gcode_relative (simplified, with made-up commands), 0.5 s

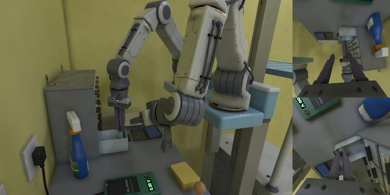R 658 43 119, 0 -7 -100, 87 -50 4, 8. L 604 182 210, 19 -86 -48, 98 21 0, 44. Camera 719 700 461, -24 -92 -31, -97 25 1

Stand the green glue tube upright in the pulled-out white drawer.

T1 G91 G1 X-0.3 Y0.4 Z-2.1 A0.0 B0.0 C0.0 S25.7
